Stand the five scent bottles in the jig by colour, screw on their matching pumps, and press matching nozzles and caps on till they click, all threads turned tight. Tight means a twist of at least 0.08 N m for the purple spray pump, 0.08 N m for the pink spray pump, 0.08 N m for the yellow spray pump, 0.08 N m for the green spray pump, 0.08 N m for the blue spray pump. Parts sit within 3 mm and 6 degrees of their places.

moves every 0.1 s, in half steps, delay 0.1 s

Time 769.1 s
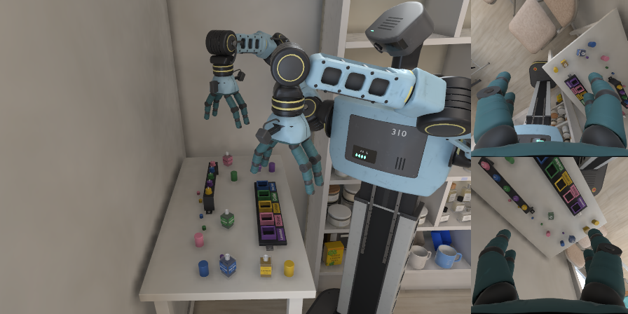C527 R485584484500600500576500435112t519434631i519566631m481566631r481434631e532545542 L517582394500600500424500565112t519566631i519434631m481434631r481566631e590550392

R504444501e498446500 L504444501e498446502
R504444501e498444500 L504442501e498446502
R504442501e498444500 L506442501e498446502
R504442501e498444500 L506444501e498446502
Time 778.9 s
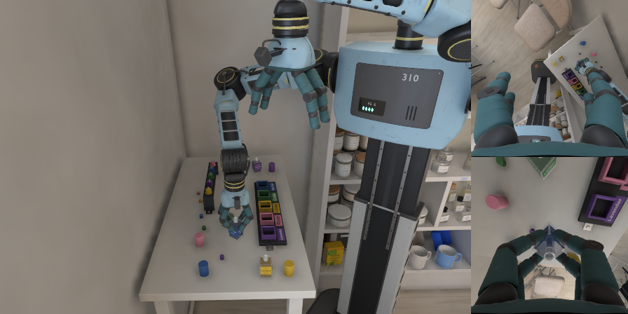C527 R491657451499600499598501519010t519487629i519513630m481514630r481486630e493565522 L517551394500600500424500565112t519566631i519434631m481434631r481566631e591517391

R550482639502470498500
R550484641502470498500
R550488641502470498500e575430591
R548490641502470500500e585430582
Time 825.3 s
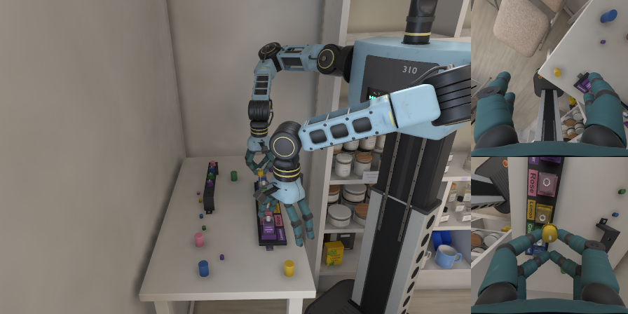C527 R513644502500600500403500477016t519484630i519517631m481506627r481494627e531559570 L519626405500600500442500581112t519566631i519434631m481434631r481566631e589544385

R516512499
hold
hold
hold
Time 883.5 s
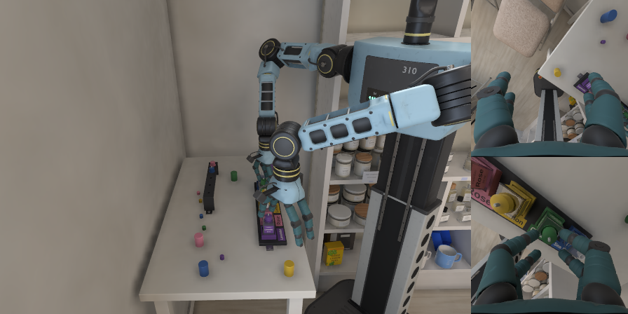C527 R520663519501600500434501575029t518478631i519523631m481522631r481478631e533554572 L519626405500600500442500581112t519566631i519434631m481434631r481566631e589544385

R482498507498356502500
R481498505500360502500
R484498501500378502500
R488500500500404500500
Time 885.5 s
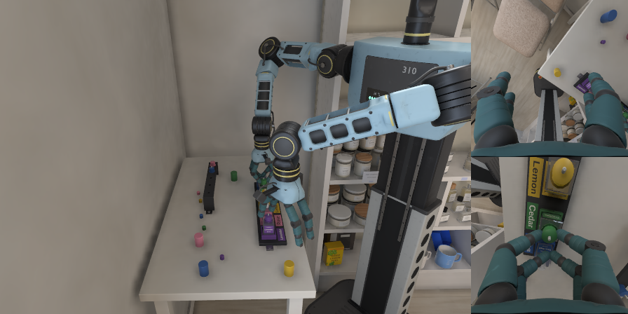C527 R516663521500600500400500491016t518484630i519517630m481506627r481494627e532553572 L519626405500600500442500581112t519566631i519434631m481434631r481566631e589544385

R524498492500648500500
R523498488500652500500
R519498483500652500500
R516498480500652500500
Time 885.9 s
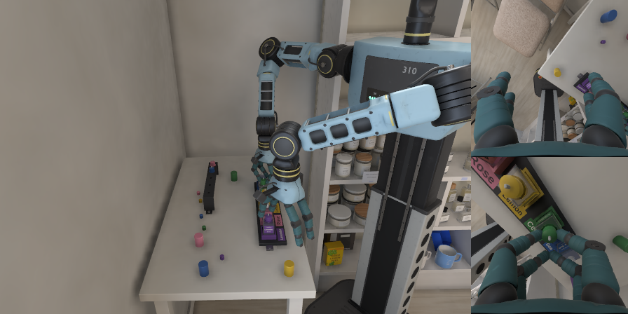C527 R519663520500600500427500568016t518484630i519516630m481506627r481494627e533554572 L519626405500600500442500581112t519566631i519434631m481434631r481566631e589544385

R512500478500652500500
R506500477502652500500
R502500476502652500500
R496498477502652500500
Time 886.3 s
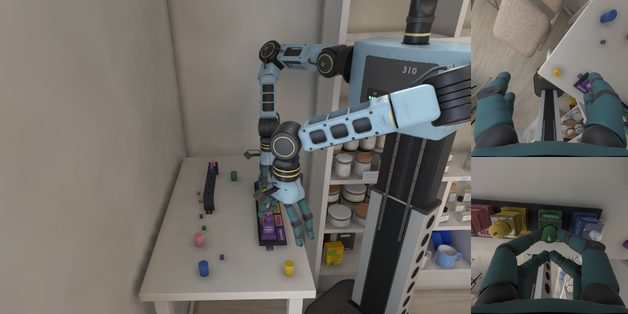C527 R521664516500600500516500599016t518484630i519516630m481506627r481494627e533558572 L519626405500600500442500581112t519566631i519434631m481434631r481566631e589544385

R491498480500652500500
R489498484500652500500
R486500487500650500500
R483500491502650500500
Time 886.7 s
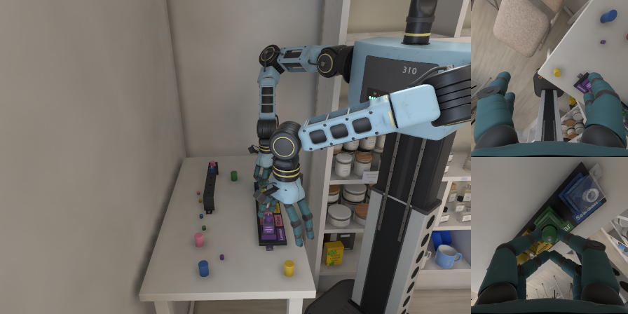C527 R519664513501600500579500561016t518484630i519516630m481506627r481494627e533561572 L519626405500600500442500581112t519566631i519434631m481434631r481566631e589544385

R481500494502650500500
R480498498502652500500
R481498503500648500500
R485498505500628500500
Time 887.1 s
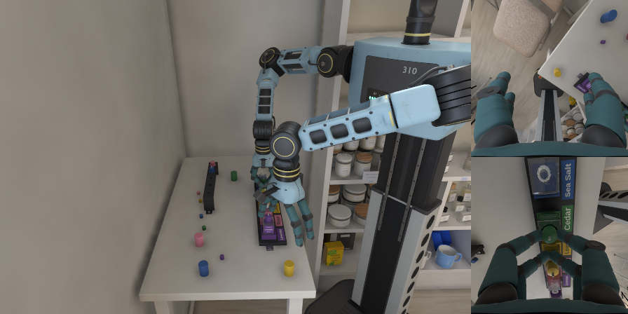C527 R516664512501600500598500479016t518484630i519516630m481506627r481494627e533563571 L519626405500600500442500581112t519566631i519434631m481434631r481566631e589544385

R488498508500600500500t500508497i500487495m500495498r500505498
R495498505500562500500t500503499i500496498m500498499r500502499
Rt500499500i500501500m500501500r500499500
Rt500497500i500503500m500503500r500497500
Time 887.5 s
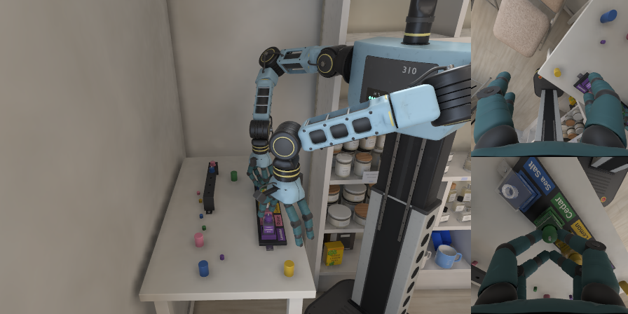C527 R513664513501600499572499431018t518483630i519518630m481507628r481493627e533562571 L519626405500600500442500581112t519566631i519434631m481434631r481566631e589544385

Rt500495500i500505500m500505500r500495500
Rt500494500i500505500m500510502r500490502
Rt501497501i500502501m500511503r500489503
Rm500510503r500490503
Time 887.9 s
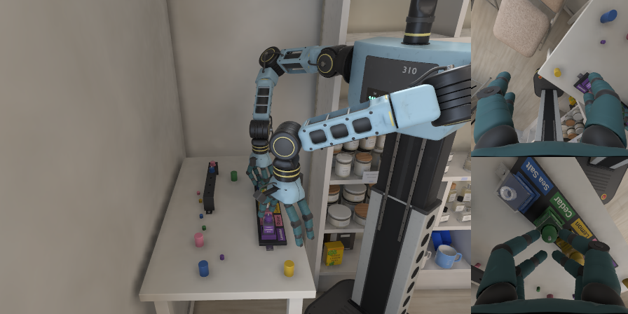C527 R513664513501600499572499430028t518478631i519522631m481513629r481487628e533562571 L519626405500600500442500581112t519566631i519434631m481434631r481566631e589544385

R502500500502496500500
R507500497500476502500m500504501r500496501
R509498496500450502500
R516498493500412500500
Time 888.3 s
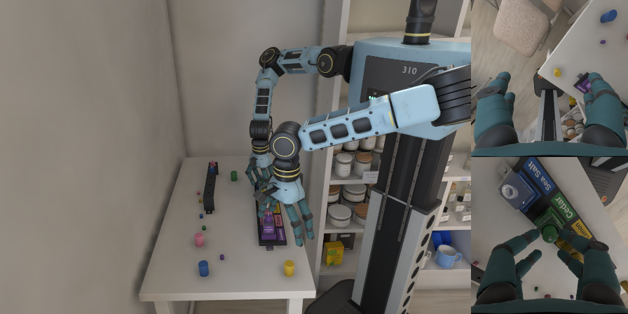C527 R514664513500600500579500439028t519478631i519522631m481521631r481479631e533563571 L519626405500600500442500581112t519566631i519434631m481434631r481566631e589544385

R519498493500380500500m500501500
R525498494500360500500
R527498499500352500500r500499500
R526498503500350500500
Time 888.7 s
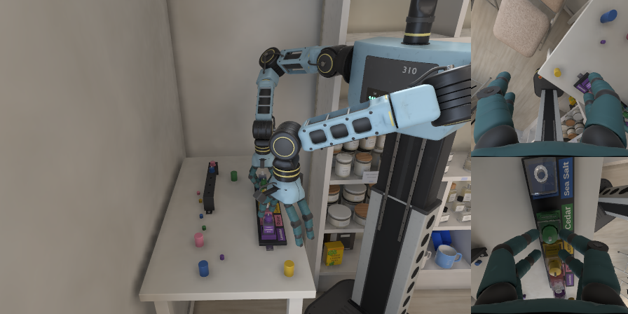C527 R516664512500600500600500496028t519478631i519522631m481522631r481478631e533563571 L519626405500600500442500581112t519566631i519434631m481434631r481566631e589544385

R525498509500350500500
R522498512498348500500
R519500518498348500500
R515500519498348500500
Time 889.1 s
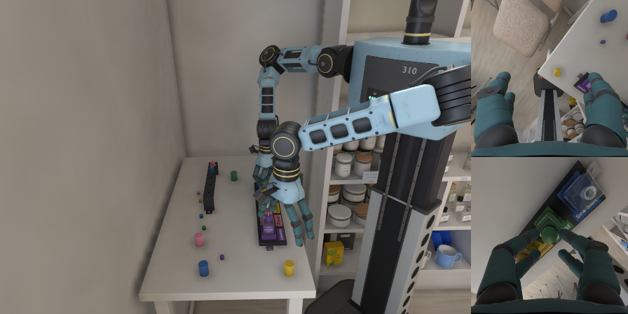C527 R520664513500600500568500573028t519478631i519522631m481522631r481477631e533561571 L519626405500600500442500581112t519566631i519434631m481434631r481566631e589544385

R510498522500350502500
R504498521500350502500
R500498522500350500500
R496500522500348500500
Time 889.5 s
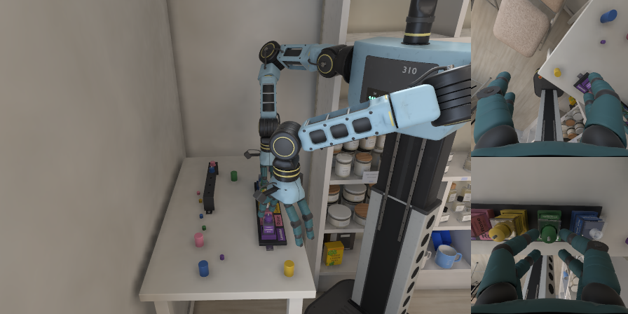C527 R521664517500600500488500599028t519478631i519522631m481522631r481477631e533557572 L519626405500600500442500581112t519566631i519434631m481434631r481566631e589544385

R490498521500348500500
R487498516498348500500
R484498511500350500500
R482498507500350500500
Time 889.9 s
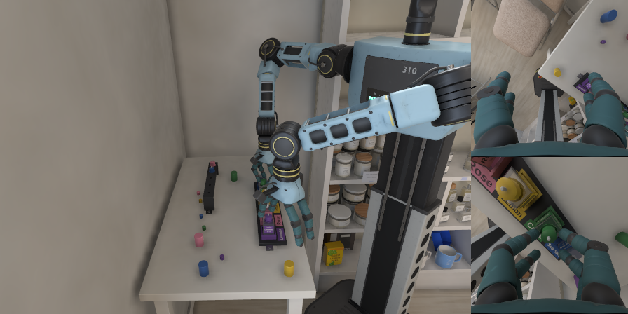C527 R519664520500600500411500546028t519478631i519522631m481522631r481477631e533554572 L519626405500600500442500581112t519566631i519434631m481434631r481566631e589544385

R481498505500354502500
R484498501500372500500
R488500498500400500500
R492500499500438500500
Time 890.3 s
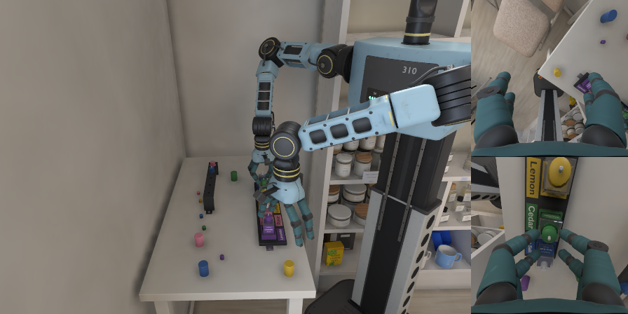C527 R515664521500600500404500473028t519478631i519522631m481522631r481477631e532554572 L519626405500600500442500581112t519566631i519434631m481434631r481566631e589544385

hold
hold
hold
R504498499
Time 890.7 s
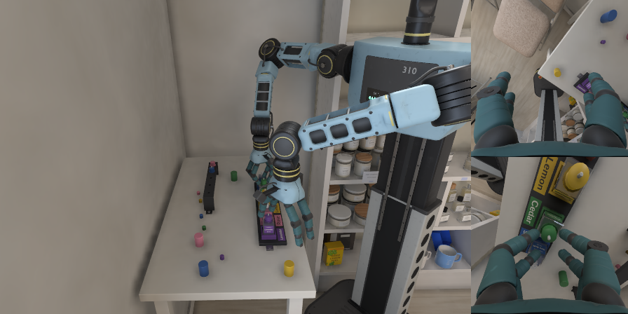C527 R515664521500600500408500461028t519478631i519522631m481522631r481477631e532555572 L519626405500600500442500581112t519566631i519434631m481434631r481566631e589544385

R504498499500500500500
Rt500506499i500495499m500495500r500504500
hold
R504496499t500506500i500494500m500490500r500511500
Rt500499500i500495500m500495500r500504500
Rt500499500i500501500m500495500r500505500
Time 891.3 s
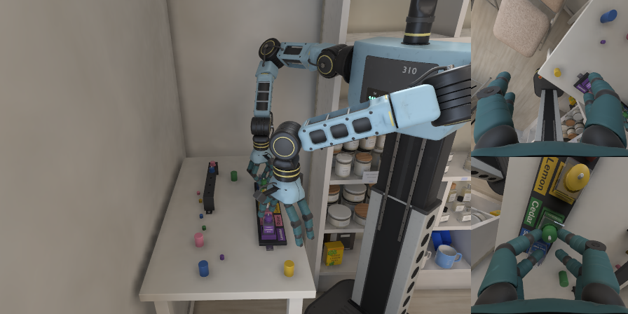C527 R515664521500600500408500460019t519483631i519518631m481516631r481484631e532555572 L519626405500600500442500581112t519566631i519434631m481434631r481566631e589544385

Rt500502499i500498499m500499499r500501499
Rt500517494i500478490m500480490r500520491
Rt500528485i500460475m500464475r500536475
Rt500534478i500452461m500459464r500542464
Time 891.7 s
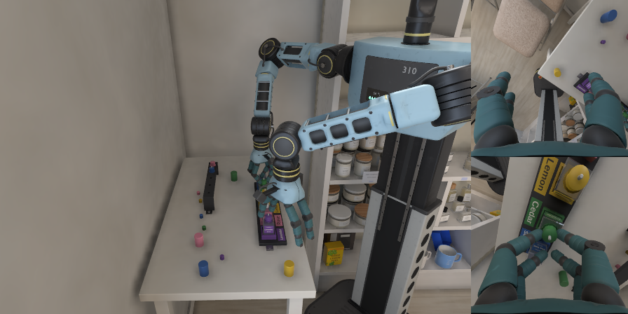C527 R515664521500600500408500460015t519485630i519517631m481505627r481494627e532554572 L519626405500600500442500581112t519566631i519434631m481434631r481566631e589544385

Rt500532479m500465468r500536468
R504498499500512500500t500531481m500465469
R508498501500536500500i500452460
R514498501500570500500
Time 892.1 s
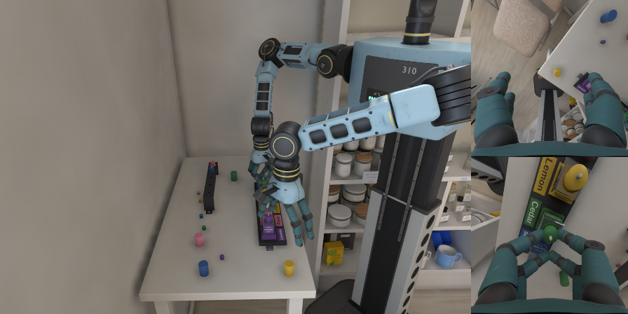C527 R515664520500600500407500463014t519486629i519517631m481504627r481495627e532554572 L519626405500600500442500581112t519566631i519434631m481434631r481566631e589544385

R520498502500606500500
R525498498500632500500
R525498494500646500500
R524498490500652500500
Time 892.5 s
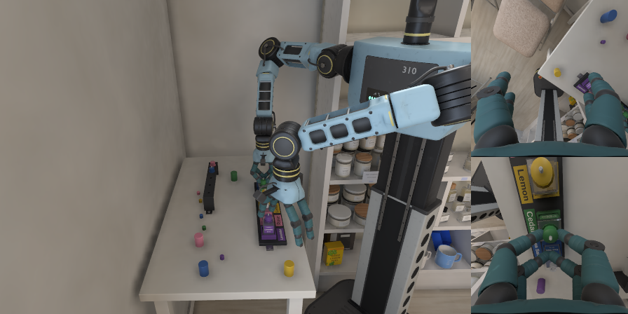C527 R517664521500600500402500522014t519486629i519517631m481504627r481495627e532554572 L519626405500600500442500581112t519566631i519434631m481434631r481566631e589544385

R521500485500652500500
R518500481500652500500
R516500479500652500500
R511498475500652500500
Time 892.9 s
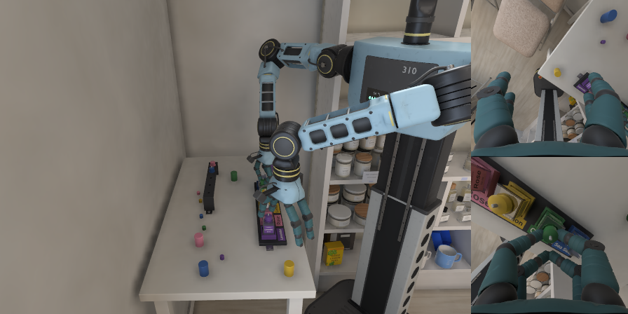C527 R520664518500600500454500589014t519486629i519517631m481504627r481495627e533555572 L519626405500600500442500581112t519566631i519434631m481434631r481566631e589544385

R504498476500652500500
R498498475500652500500
R494498479500652500500
R489498480500652500500
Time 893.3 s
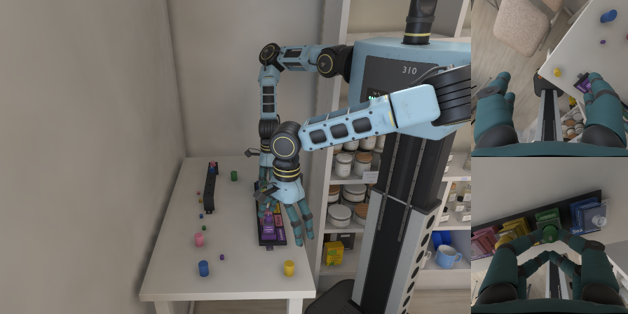C527 R521664515500600500538500593014t519486629i519517631m481504627r481495627e533559572 L519626405500600500442500581112t519566631i519434631m481434631r481566631e589544385

R485498483500652500500
R482500487500652500500
R479500492500652500500
R480498498500652500500
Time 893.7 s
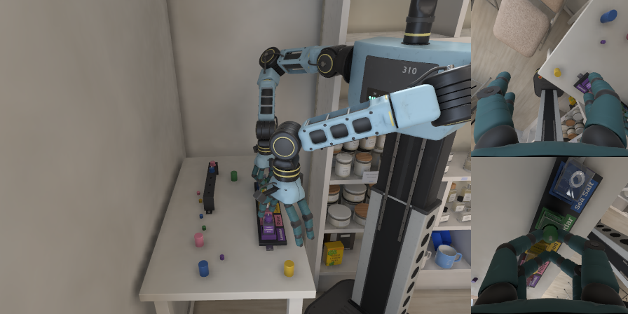C527 R518664512500600500595500531014t519486629i519516631m481504627r481495627e533563571 L519626405500600500442500581112t519566631i519434631m481434631r481566631e589544385

R479498502500652500500
R482498507502640500500
R486498508502616500500
R493498507502582500500t500517493i500471485m500480487r500521487
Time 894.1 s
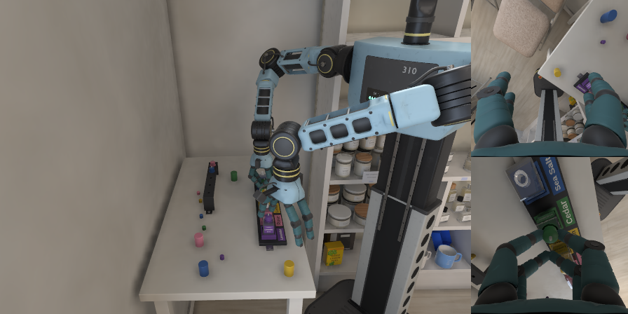C527 R514664512500600500582499443014t519486629i519516631m481504627r481495627e533564571 L519626405500600500442500581112t519566631i519434631m481434631r481566631e589544385

R497498504500546500500t501500500i500501500m500499500r500499500
Rt500498500i500502500m500502500r500498500
Rt500496500i500504500m500504500r500496500
Rt500494500i500504500m500510501r500492501
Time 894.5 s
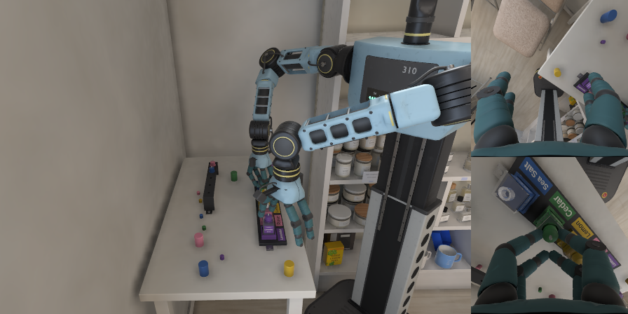C527 R513664513501600500569499428020t519483630i519520631m481507627r481492628e533563571 L519626405500600500442500581112t519566631i519434631m481434631r481566631e589544385

Rt500493501i500504500m500512503r500489503
Ri500502500m500512503r500490503
Rt500499501r500492502
Rm500505501
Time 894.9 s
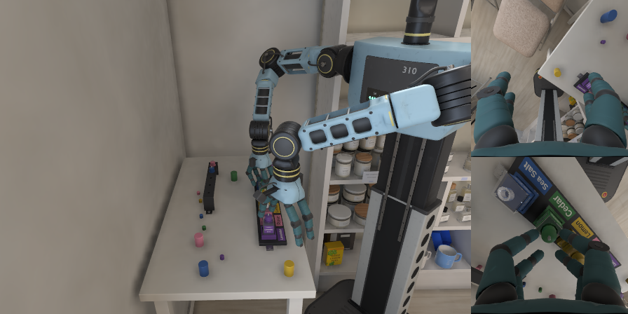C527 R513664513501600500569499428030t519477631i519523631m481519630r481481630e533563571 L519626405500600500442500581112t519566631i519434631m481434631r481566631e589544385

Rm500503501
Rr500498501
hold
Rm500501500
hold
R504496501
R504478501
R502458502500498500500
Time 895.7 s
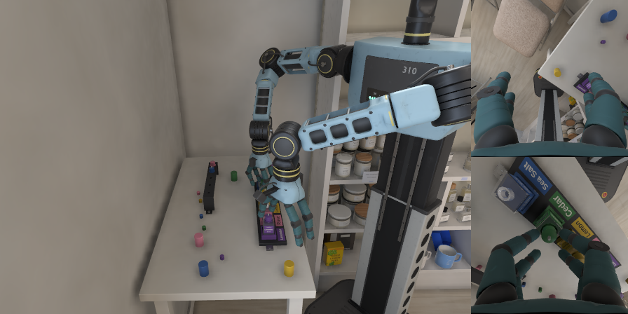C527 R513664513500600500569499428029t519478631i519523631m481522631r481477631e533563571 L519626405500600500442500581112t519566631i519434631m481434631r481566631e589544385

R486438512500486502500
R469430525500468500500t500498500i500502500m500502500r500498500
R441444544500442500500
R420464561500420500500
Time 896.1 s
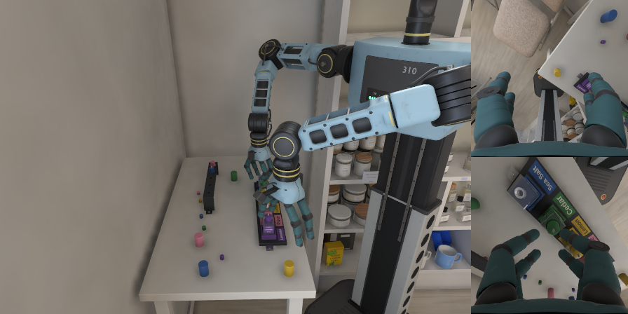C527 R510655515500600500576500436030t519477631i519523631m481523631r481477631e532550571 L519626405500600500442500581112t519566631i519434631m481434631r481566631e589544385

R408486569500406500500
R406496570500400502500
R411504567500396502500
R413506566500396502500
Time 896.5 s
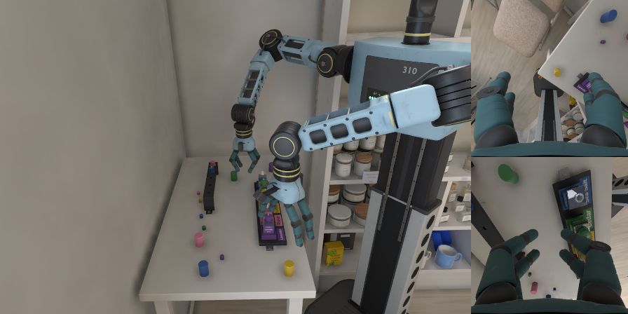C527 R495652526501600499598499482032t519476631i519525631m481524631r481476632e532547571 L519626405500600500442500581112t519566631i519434631m481434631r481566631e589544385

R415510566500394502500
R413514568500396502500
R410518569500402502500
R413522566502412502500
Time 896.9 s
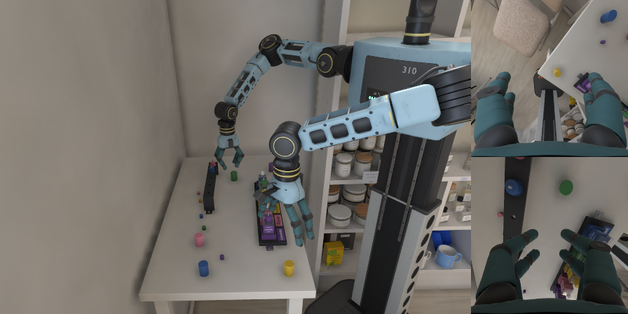C527 R482654536501600499594500534033t519476631i519525631m481524631r481476632e532552571 L519626405500600500441500581112t519566631i519434631m481434631r481566631e589544385

R431524555502432502500
R452524540502452502500
R476518522502474502500
hold
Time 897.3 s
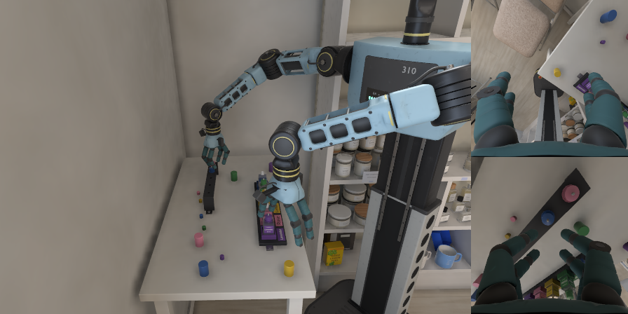C527 R468658545501600499572500570033t519476631i519525631m481524631r481476632e531565570 L519626406500600500442500581112t519566631i519434631m481434631r481566631e589544385

hold
hold
hold
R504514501
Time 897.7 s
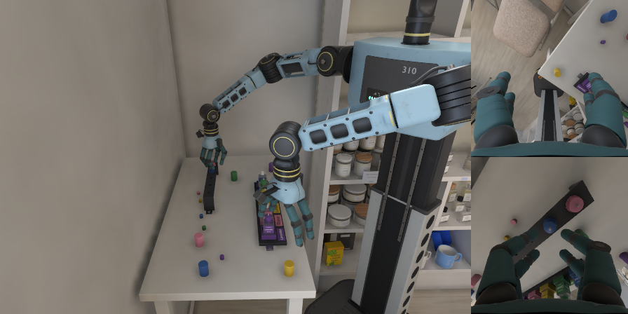C527 R467659547500600500568500573033t519476631i519525631m481524631r481476632e531567569 L519626405500600500441500581112t519566631i519434631m481434631r481566631e589544385

R504530501t500505500i500495500m500495500r500506500
R504542501502500502500
R504542501t500505500i500495500m500494500r500506500
R504528501t500505500i500495500m500495500r500506500
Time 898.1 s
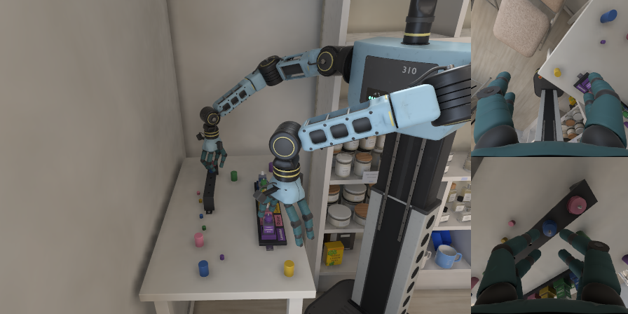C527 R467663547500600500568500573026t519479631i519522631m481521631r481479632e531571568 L519626405500600500442500581112t519566631i519434631m481434631r481566631e589544385

Rt500505500i500495500m500495500r500505500
R504502501t500501500i500498500m500499500r500502500
Rt500504498i500493497m500495498r500507497
Rt500508497i500487495m500489496r500512495
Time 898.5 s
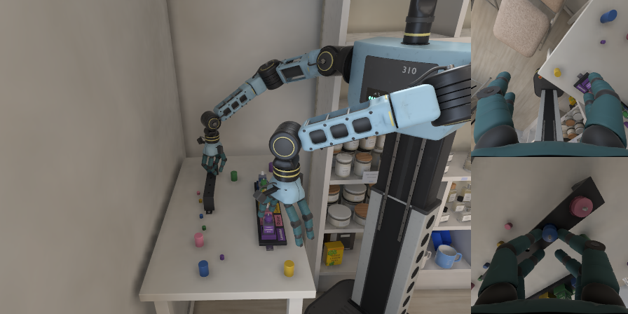C527 R467667547499600500568500573019t519483631i519518632m481516631r481485632e531573567 L519626405500600500442500581112t519566631i519434631m481434631r481566631e589544385

R502496500t500510496i500483493m500486494r500515493
R502480500i500484494
R502460498t500511496i500483494m500493497r500507497
R504436499t500509497i500486495m500496499r500504499
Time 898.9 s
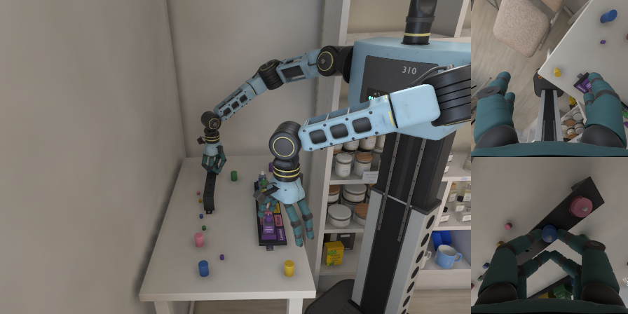C527 R467666547499600500568500573016t519484630i519517631m481507627r481495627e531573567 L519626405500600500442500581112t519566631i519434631m481434631r481566631e589544385

R506420499500498500500t500506499i500491497m500501501r500499501 L504498499
R506408501500488500500t500505499i500492497r500498501
R506402501500474500500t500506498i500490497m500499500r500501500
R513394498498448498500t500508497i500488496m500497499r500503499
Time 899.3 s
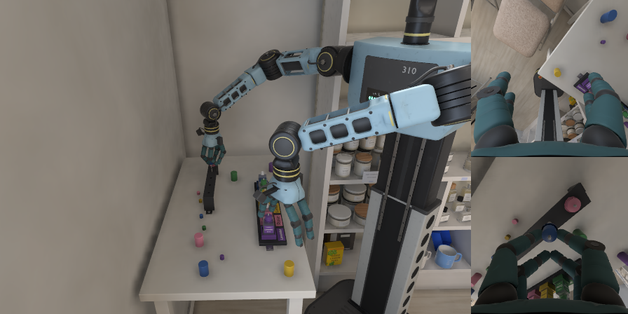C527 R467653547499600501566500575017t519484631i519517631m481508628r481493628e531559571 L519626405500600500442500581112t519566631i519434631m481434631r481566631e589544385

R519388495498428498500t500509497i500486495m500495498r500505498
R534392494500412498500t500510496i500484494m500494497r500506497
R546404494500406500500i500483493m500493496r500507496
R563426491500404500500t500510496m500493497r500506497
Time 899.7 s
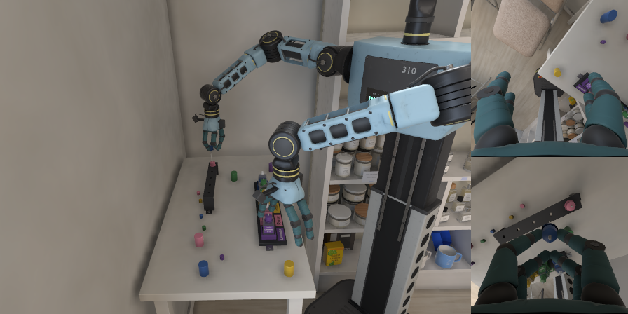C527 R469638546499600500537500593016t519484631i519517631m481507628r481495628e533545571 L519626405500600500442500581112t519566631i519434631m481434631r481566631e589544385

R573448489498404498500
R583472489500404498500
R586490487500404498500
R588508487500402498500
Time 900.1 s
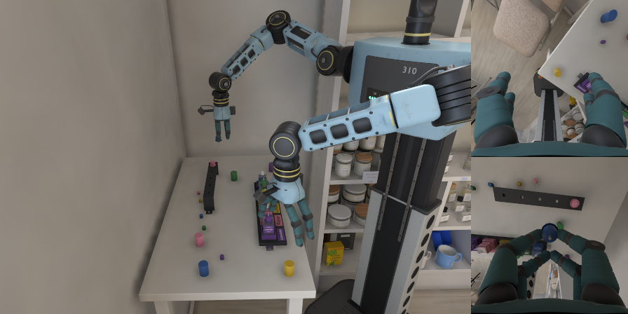C527 R482627545499600501477499597016t519485630i519517631m481507628r481495628e540527571 L519626405500600500442500581112t519566631i519434631m481434631r481566631e589544385

R586518487500402498500
R586528487500404498500
R586534487500404498500
R588540485498404498500
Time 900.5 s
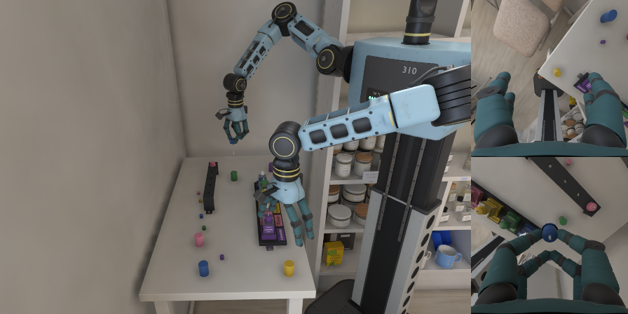C527 R495631543499600501429499570016t519485630i519517631m481507628r481495628e545523572 L519626405500600500442500581112t519566631i519434631m481434631r481566631e589544385

R590546486500406498500
R590552486500412498500
R586554487500422498500
R569550488498438500500
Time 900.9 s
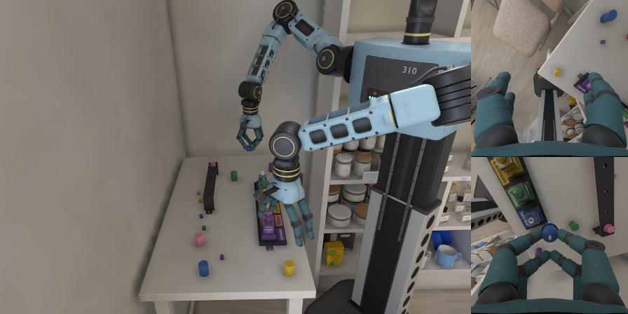C527 R509639541499600501403499524016t519485630i519517631m481507628r481495628e544523571 L519626405500600500442500581112t519566631i519434631m481434631r481566631e589544385

R550540491498458500500
R527524495500476500500
Rt500506498i500487495m500498499r500501499
R506502499t500504499i500492497m500503501r500497501
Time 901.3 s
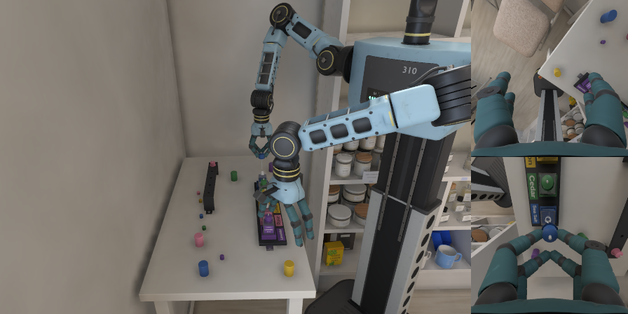C527 R517645539499600500400499501016t519485630i519517631m481507628r481495628e542525571 L519626405500600500442500581112t519566631i519434631m481434631r481566631e589544385

Rr500498501
hold
hold
R502504500
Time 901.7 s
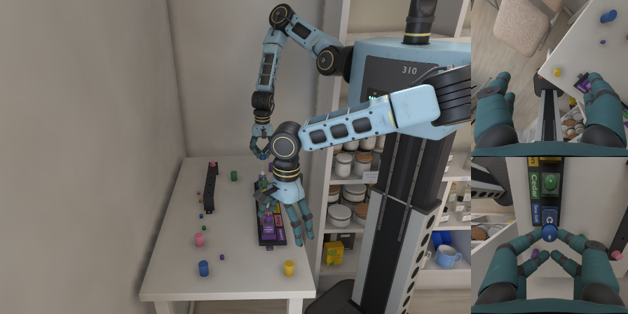C527 R517645539499600500400499499017t519484631i519517631m481509629r481493628e542525571 L519626405500600500442500581112t519566631i519434631m481434631r481566631e589544385

R502514500
R502534500
R502552498
R504570499
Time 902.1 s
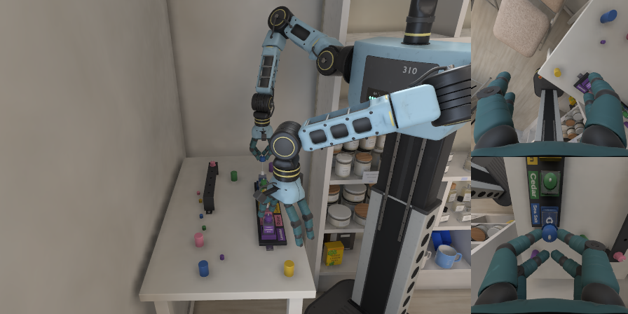C527 R517649539500600500400500499017t519484631i519517631m481510629r481492629e541527572 L519626405500600500442500581112t519566631i519434631m481434631r481566631e589544385

R504580499i500491497m500499499
R504568501500500500500t500507498i500489497m500497499r500502499
R504550499t500508497i500488496m500496498r500504498
Rt500509497i500486495m500495498r500505498
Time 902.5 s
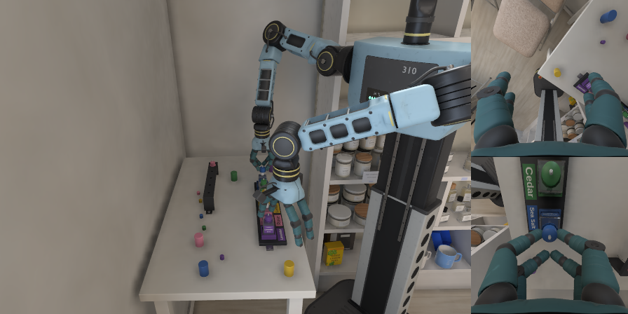C527 R517662539500600500400500499017t519484631i519517631m481508628r481493628e536541573 L519626405500600500442500581112t519566631i519434631m481434631r481566631e589544385

R504510499t500507498i500488496m500498499r500503499
Rt500504499i500492498m500502501r500498501
Rt500505499i500490497m500500501r500499500
Rt500507498i500488496m500498500r500502499
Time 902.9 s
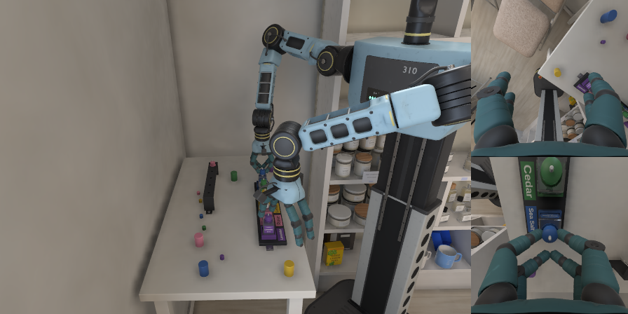C527 R517663539500600500400500500017t519484631i519517631m481508629r481493628e536542573 L519626405500600500442500581112t519566631i519434631m481434631r481566631e589544385

Ri500486495m500496498r500504498
R504500499500514500500t500510496i500483493m500493496r500507496
R509500497500536500500t500511496i501481493m500492496r500509496
R513500496500570500500
R519502493500606500500
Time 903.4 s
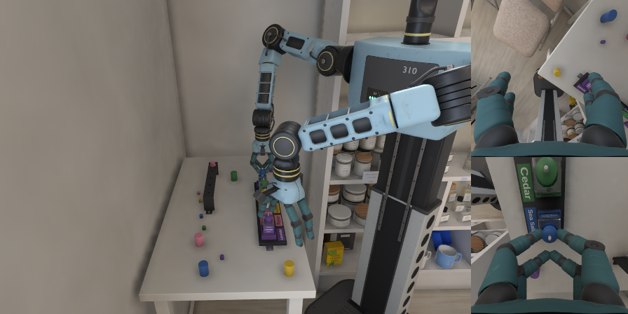C527 R518663539500600500401500516016t519484631i519517631m481507628r481495627e536542573 L519626405500600500442500581112t519566631i519434631m481434631r481566631e589544385

R521502487500632498500
R521502484502648498500
R518500479502652498500
R514500476502654500500
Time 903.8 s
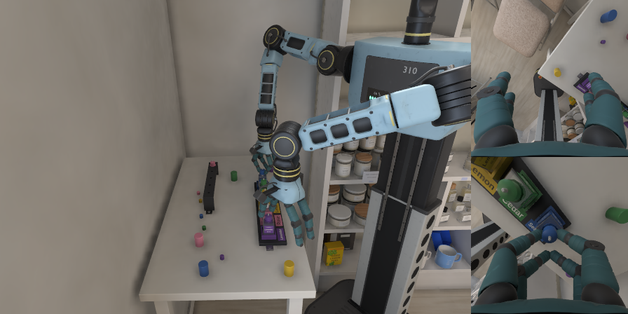C527 R521663538500600500433500574016t519484631i519517631m481507628r481495627e537543574 L519626405500600500442500581112t519566631i519434631m481434631r481566631e589544385

R509500475500652500500
R503502474500652500500
R496502475500652500500
R494502477500654500500
